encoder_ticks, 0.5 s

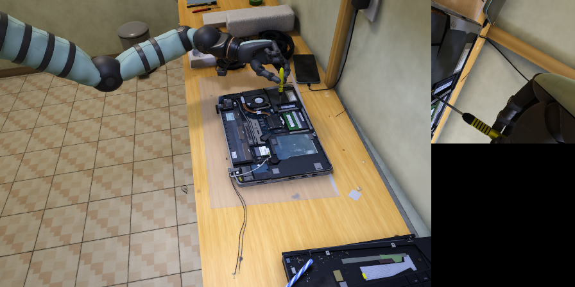R joints -22 38 66 57 -17 -97, 709 -4 123, 34 -92 -19, 94 35 -2, 4, tips 15 35 124, 21 55 125, 5 54 125, -12 43 56, -28 40 51. Torso joints 223. Base. Camera 495 -667 610, 2 69 -73, 99 -12 -8
1798,2482,2800,2697,1849,948,4,15,35,124,21,55,125,5,54,125,-12,43,56,-28,40,51,223,0,0,2048

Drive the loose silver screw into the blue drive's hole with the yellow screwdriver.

1893,2340,3036,2397,1718,957,0,20,68,108,19,36,116,5,39,117,-12,43,57,-28,40,51,223,0,0,2048
